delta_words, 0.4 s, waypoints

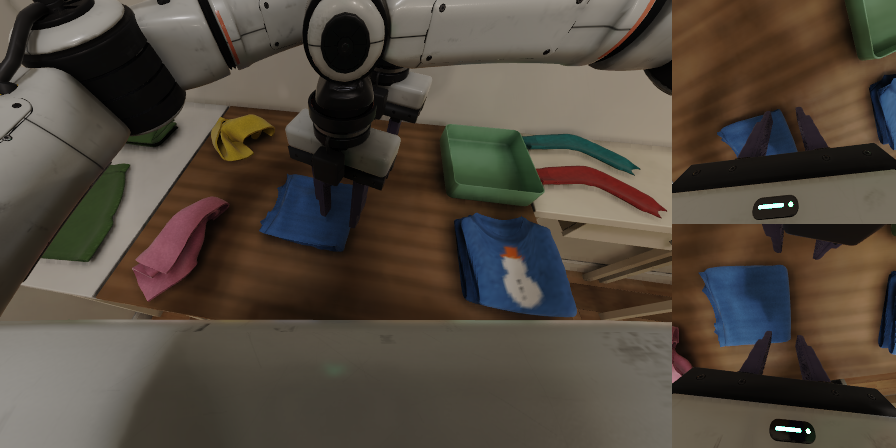R 7 327 224, 0 100 0, 90 0 -44, 45. L 70 325 352, 0 100 0, 90 0 -44, 45. Base. Head 0 58. Camera 423, 0 85 53, 100 0 0

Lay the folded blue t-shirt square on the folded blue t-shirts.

R left 2 tipaway 0 L left 2 away 1 tipaway 0 B500500488
